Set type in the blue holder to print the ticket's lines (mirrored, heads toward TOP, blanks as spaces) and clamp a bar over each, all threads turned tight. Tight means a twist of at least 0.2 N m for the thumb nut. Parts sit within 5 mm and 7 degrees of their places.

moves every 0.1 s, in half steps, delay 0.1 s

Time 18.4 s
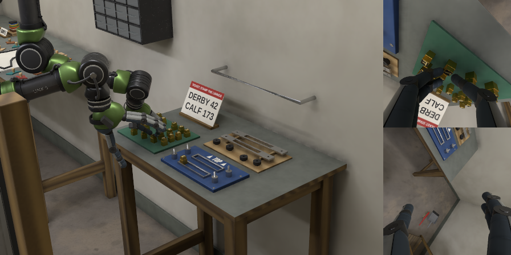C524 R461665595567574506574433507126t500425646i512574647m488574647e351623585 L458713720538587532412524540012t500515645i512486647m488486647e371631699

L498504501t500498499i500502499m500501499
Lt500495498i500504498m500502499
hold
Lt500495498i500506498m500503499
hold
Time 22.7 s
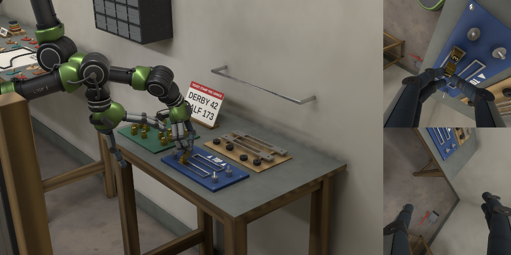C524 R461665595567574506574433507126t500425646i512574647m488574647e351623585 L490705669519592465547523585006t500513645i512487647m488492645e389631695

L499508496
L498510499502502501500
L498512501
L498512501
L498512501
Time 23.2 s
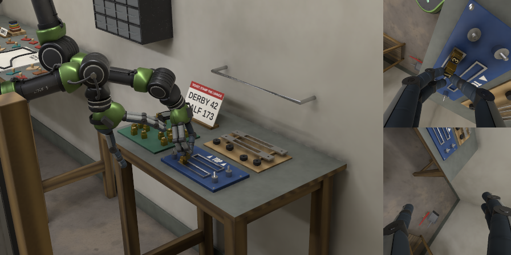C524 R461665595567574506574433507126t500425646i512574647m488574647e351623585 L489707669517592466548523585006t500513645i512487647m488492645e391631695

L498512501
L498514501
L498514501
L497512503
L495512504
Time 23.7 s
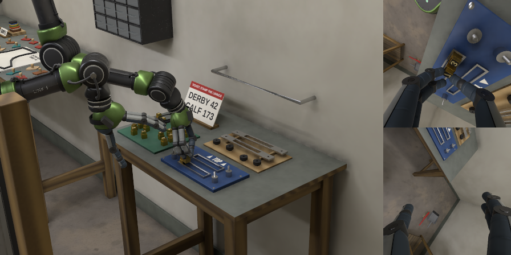C524 R461665595567574506574433507126t500425646i512574647m488574647e351623585 L490710669517592466548522585006t500513645i512487647m488492645e391630694

L493512506
L493512504
L495510504
Lt500498500i500505498
Lt500499500i500501500
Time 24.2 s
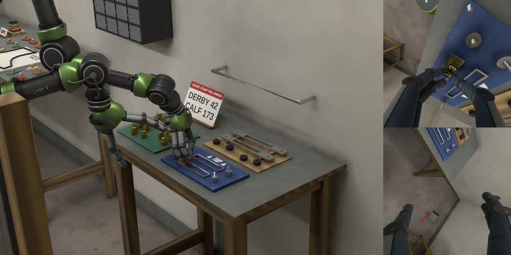C524 R461665595567574506574433507126t500425646i512574647m488574647e351623585 L489712669517592466548522585006t500513645i512487647m488492645e391630695

L498498501t500501500i500499500m500499500
Lt500502499i500497500m500497500
Lt500504499i500496499m500496500
Lt500503500i500497500m500496500
Li500498500m500496500
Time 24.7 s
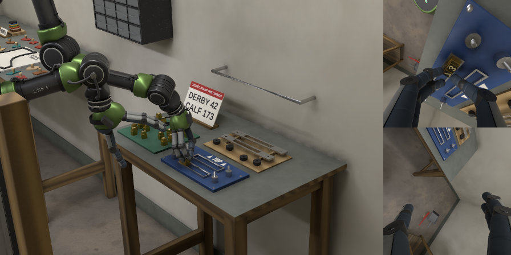C524 R461665595567574506574433507126t500425646i512574647m488574647e351623585 L489712670517592466548522585013t500516645i512483647m488489645e391630695

L498498501m500496501
Lm500496502
L497490503
L494468508t500501501m500498501
L482452524500504500500t500501500
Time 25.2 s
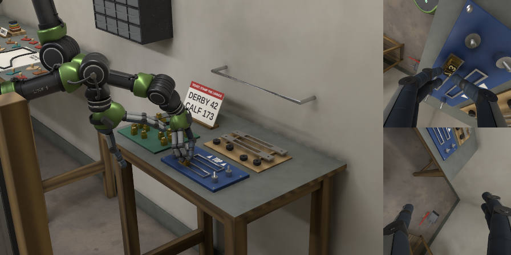C524 R461665595567574506574433507126t500425646i512574647m488574647e351623585 L489712670517592466548522585017t500517645i512483647m488484647e391630695

L462452555500508500500m500499500
L439464586502512499500
L424478605502514499500
L419488615504518499500
L417496617504520499500
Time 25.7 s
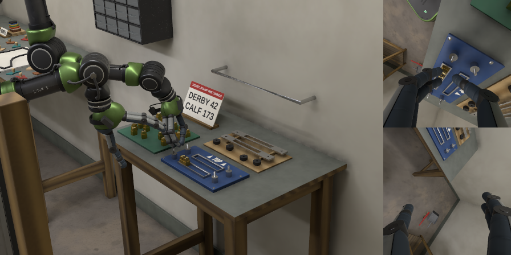C524 R461665595567574506574433507126t500425646i512574647m488574647e351623585 L478704685515593465554522581018t500518645i512483647m488483647e376632698

L418498619504520499500
L418500619504520499500
L417500617504520499500
L417500617504520499500
L419502617504520499500
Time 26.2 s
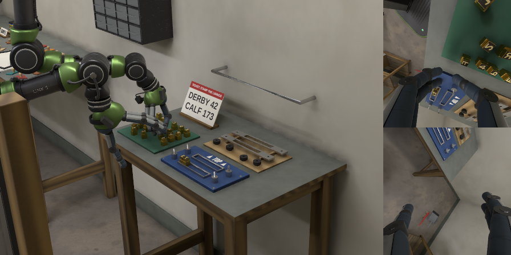C524 R461665595567574506574433507126t500425646i512574647m488574647e351623585 L464704706511593465564520574018t500518645i512483647m488483647e365631696

L422506614504518499500
L431512601504516499500
L450520571
L468524542
L485520519
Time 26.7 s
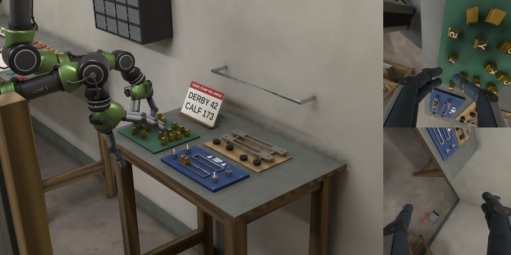C524 R461665595567574506574433507126t500425646i512574647m488574647e351623585 L450707726508594465572519567018t500518645i512483647m488483647e362630689

hold
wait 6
L500500500
hold
hold
L502510499
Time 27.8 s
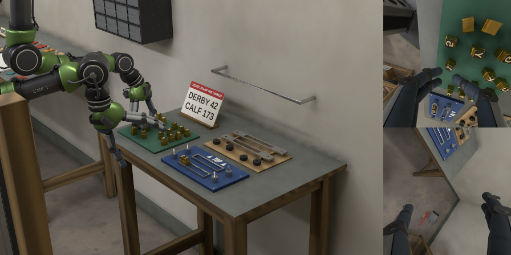C524 R461665595567574506574433507126t500425646i512574647m488574647e351623585 L450708727508594466572519567018t500518645i512483647m488483647e363630689

L502518499
L501526498
L500528500t500497501i500505500m500504500
L500524500t500496501i500506500m500505500
L500516500t500495500m500505500
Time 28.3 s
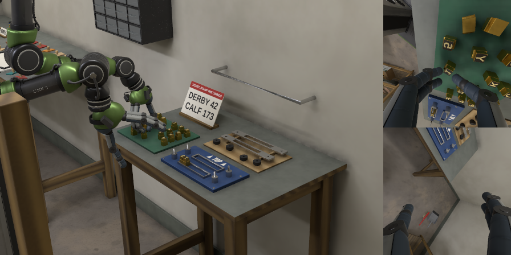C524 R461665595567574506574433507126t500425646i512574647m488574647e351623585 L450712727507594466572519567015t500517646i512485647m488485647e364630690

Li500502500m500502500
Lt500496498i500503498m500502499
Lt500494497i500506497m500504498
Lt500495498
hold
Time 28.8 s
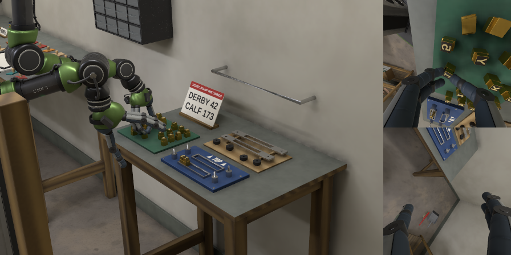C524 R461665595567574506574433507126t500425646i512574647m488574647e351623585 L450714727507594466572519567007t500513645i512487647m488490646e364630691

hold
L500474500
L501448496i500506498
L514426477502496501500
L530422452502492501500
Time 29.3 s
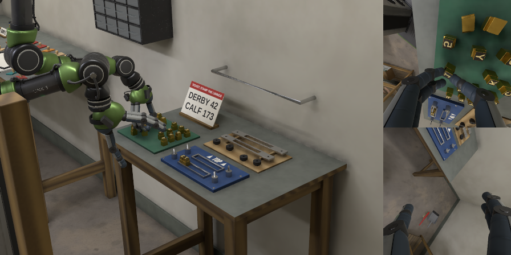C524 R461665595567574506574433507126t500425646i512574647m488574647e351623585 L450710727508594466572518567006t500513645i512487647m488492645e363630690

L551440423503490503500
L565464402505486503500
L576482389505484503500
L578494382505482503500
L580496381505482503500
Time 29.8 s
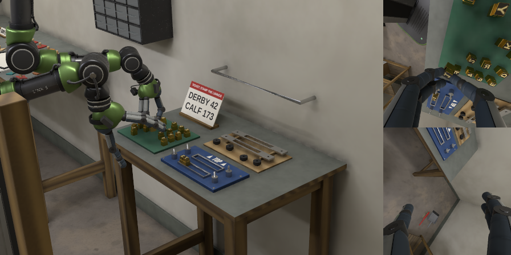C524 R461665595567574506574433507126t500425646i512574647m488574647e351623585 L463701708508595470565518574006t500513645i512487647m488492645e363631696

L582498381505480503500
L582498381505480503500
L582498379503480503500
L580498379503482503500
L580498379503482503500
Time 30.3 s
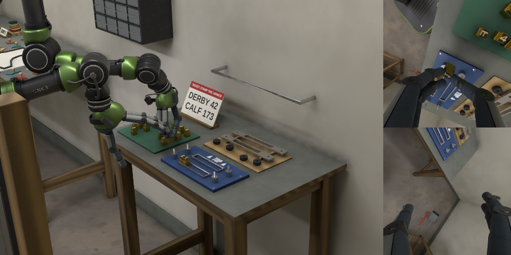C524 R461665595567574506574433507126t500425646i512574647m488574647e351623585 L477701688509596475555516582006t500513645i512487647m488492645e376632699

L577502384503484503500
L571506392503486503500
L552516421501490504500
L531520449501494502500
L512518478
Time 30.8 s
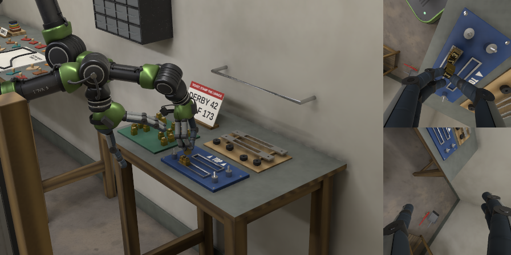C524 R461665595567574506574433507126t500425646i512574647m488574647e351623585 L491703667509597478547516587006t500513645i512487647m488492645e396629692

hold
L499504498
hold
hold
hold
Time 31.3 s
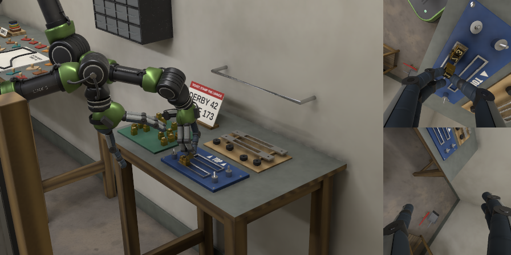C524 R461665595567574506574433507126t500425646i512574647m488574647e351623585 L492705665509597478546516587006t500513645i512487647m488492645e400628690

L498498501
hold
hold
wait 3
L499498502i500507497
hold
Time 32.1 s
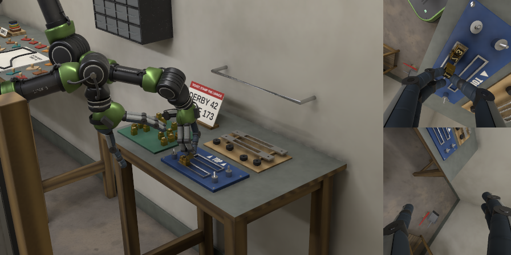C524 R461665595567574506574433507126t500425646i512574647m488574647e351623585 L492705665509597478546516587006t500513645i512487647m488492645e400628690

hold
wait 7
L498500499
L496502499502502499500
L496506499
L496508499
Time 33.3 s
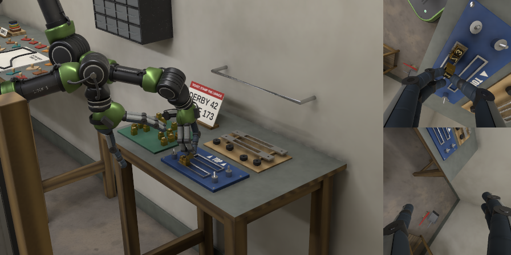C524 R461665595567574506574433507126t500425646i512574647m488574647e351623585 L492705665509597478546516587006t500513645i512487646m488492645e400628690

L496512501
L498512501
L498514501
L498512501
L498512501
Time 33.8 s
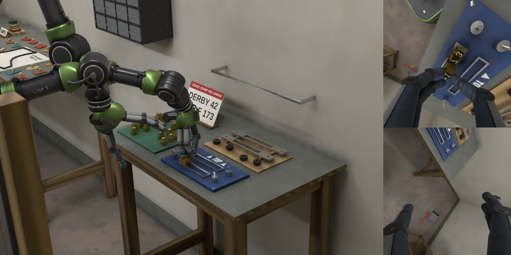C524 R461665595567574506574433507126t500425646i512574647m488574647e351623585 L492707665509597478547515587006t500513645i512487646m488492645e400628690

L498512501
L498514501
L497514503
L495514506
L495512506
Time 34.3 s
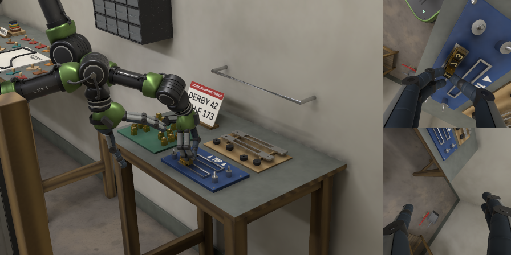C524 R461665595567574506574433507126t500425646i512574647m488574647e351623585 L492710665509597478547515587006t500513645i512487646m488492645e401628690

L495510506
L495510504
Lt500498500i500504499
L496500501t500500499i500501500
Lt500501500i500498500m500498500
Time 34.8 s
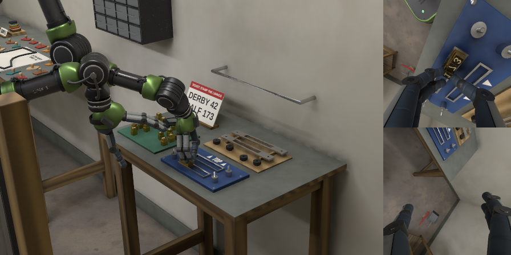C524 R461665595567574506574433507126t500425646i512574647m488574647e351623585 L491713666509597478547515587007t500513645i512487646m488492645e401628690

Lt500503500i500497500m500497500
Lt500503500m500496500
Li500498500
Lm500496501
Lt500501500m500496501
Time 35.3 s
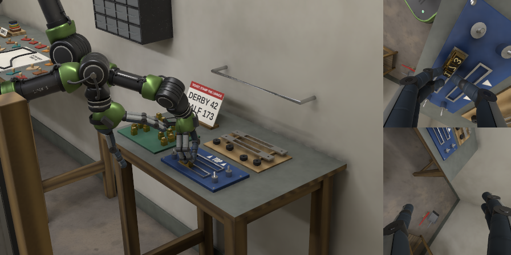C524 R461665595567574506574433507126t500425646i512574647m488574647e351623585 L491712666509597478547515587013t500517645i512484647m488488645e401628690

hold
L497486503m500497501
L493464506501496502500
L482450524506486505500
L463452552509468510500t500501501
L446464580515450516500
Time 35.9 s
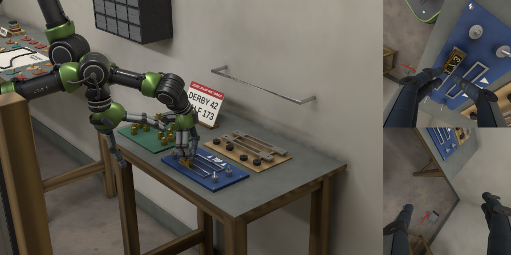C524 R461665595567574506574433507126t500425646i512574647m488574647e351623585 L490707668508598480543515589017t500517645i512483647m488484646e398629691

L437478599517434522500
L433486609514422525500
L432492611510414528500
L433494613506406529500
L433496615500402529500
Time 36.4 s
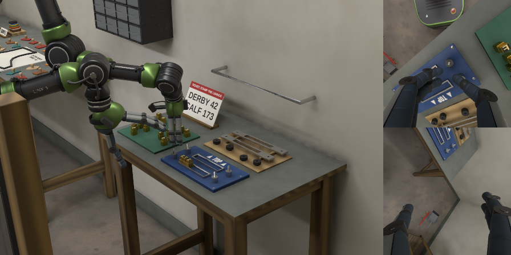C524 R461665595567574506574433507126t500425646i512574647m488574647e351623585 L479704685502599490502510599018t500518646i512483647m488484646e396630694

L432496617493398525500
L431498622483398520500
L430498624476400509500
L426498625470404498500
L424498626466408491500
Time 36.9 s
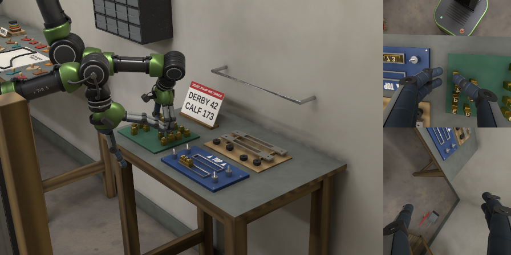C524 R461665595567574506574433507126t500425646i512574647m488574647e351623585 L465703711497598478433514573018t500518646i512483647m488484646e393630701

L421498625465410485500
L424498626462414484500
L424500626462418484500
L427506623463426486500
L431516616462436490500
